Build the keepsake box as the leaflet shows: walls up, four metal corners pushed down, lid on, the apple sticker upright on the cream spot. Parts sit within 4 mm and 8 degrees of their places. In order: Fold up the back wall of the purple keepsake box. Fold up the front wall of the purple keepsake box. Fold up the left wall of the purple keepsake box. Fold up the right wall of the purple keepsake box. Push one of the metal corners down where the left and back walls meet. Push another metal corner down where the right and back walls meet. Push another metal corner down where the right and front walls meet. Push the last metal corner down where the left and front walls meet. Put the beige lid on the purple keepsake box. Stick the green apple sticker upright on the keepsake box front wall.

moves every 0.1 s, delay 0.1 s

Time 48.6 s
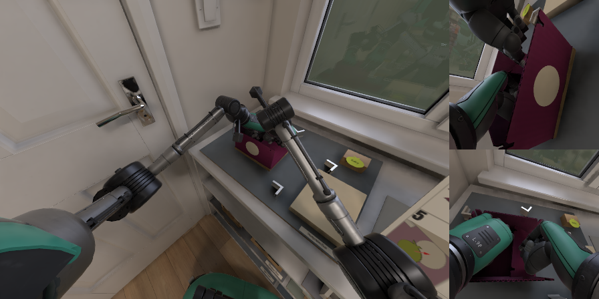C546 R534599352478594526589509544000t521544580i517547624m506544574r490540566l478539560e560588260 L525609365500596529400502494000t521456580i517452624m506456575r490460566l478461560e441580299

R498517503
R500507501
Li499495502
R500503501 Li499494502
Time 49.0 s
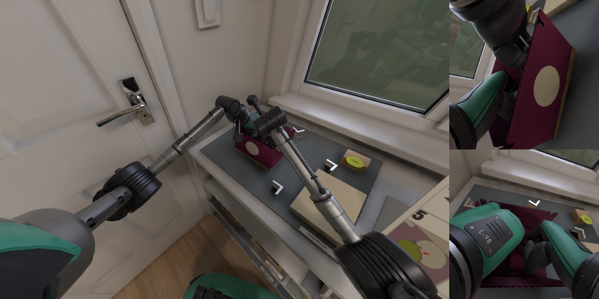C546 R532605354475593525589511545000t521544580i517548625m506544574r490540566l478539560e560589260 L525609365500596529400502494000t521456580i517452624m506456575r490460566l478461560e440580299

Li499495501
Li499496501
L500507500i500498501
Li499497501
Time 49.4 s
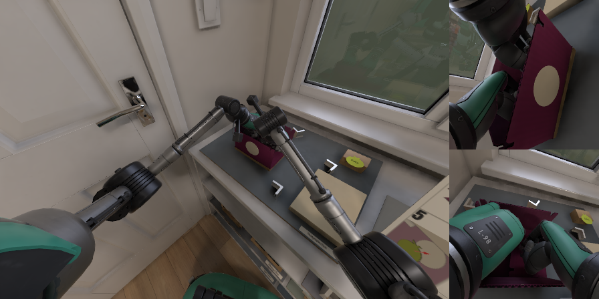C546 R532605354475593525589511545000t521544580i517548625m506544574r490540566l478539560e560589260 L525609365500596529400502494000t521456580i517452624m506456575r490460566l478461560e440580299

hold
R500500500 Li500498501
R504488497500500499500 Li499497501
R509474492501501498500
R516466484503502496500 Li499495501
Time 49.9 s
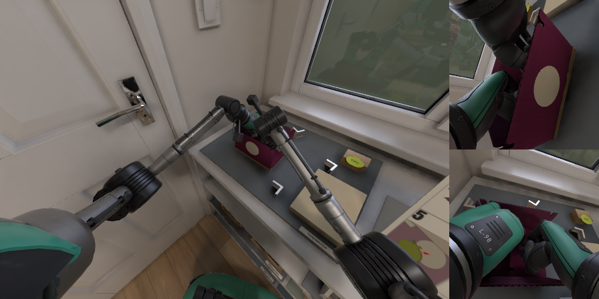C546 R533604353475594525589511545000t521544580i517549625m506544574r490540566l478539560e560588260 L525609365500596529400502494000t521456580i517453624m506456575r490460566l478461560e441580299

R520468478505504494500
R522476476505504494500 Li499494502
R520483478504504494500i500499500
R517490482503503495500e517503491
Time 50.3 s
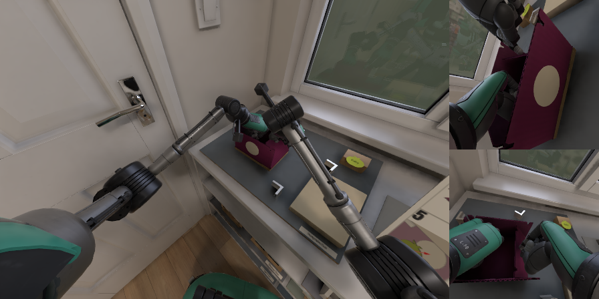C546 R540591346483593532591503541000t521544580i517549625m506544574r490540566l478539560e565589258 L525609365500596529400502494000t521456580i517453624m506456575r490460566l478461560e440580299

R513492486502502496500 L499504500
R510487491501501498500 L499494500
R507482494 L500482500
R504485496 L500468500i500498500
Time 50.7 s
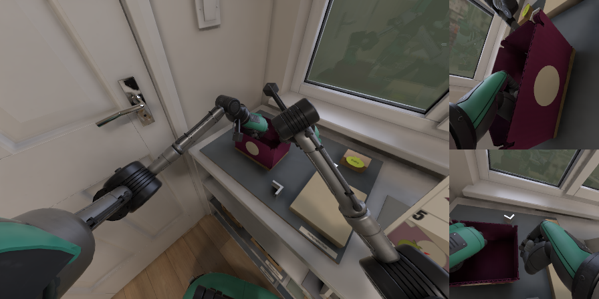C546 R546587340488593536592497539000t521544580i517548625m506544574r490540566l478539560e570590255 L525608365499596528400501494000t521456580i517450625m506456575r490460566l478461560e440580299

L500462499i500503499
R500499499 L500465499
L500474499i501504499
L500486500i500502500
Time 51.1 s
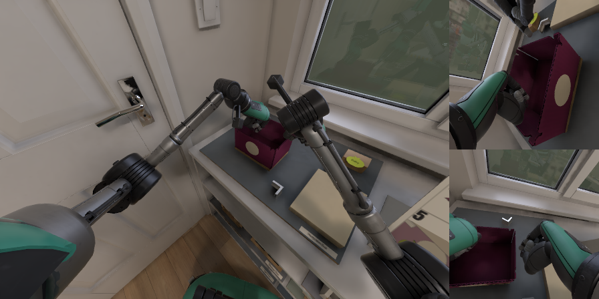C546 R547583339488593536592497538000t521544580i517548625m506544574r490540566l478539560e571589256 L525595365499596528400501494000t521456580i517450625m506456575r490460566l478461560e441575302

L500494500
hold
hold
R503499499499495496500 L500489502499494498500
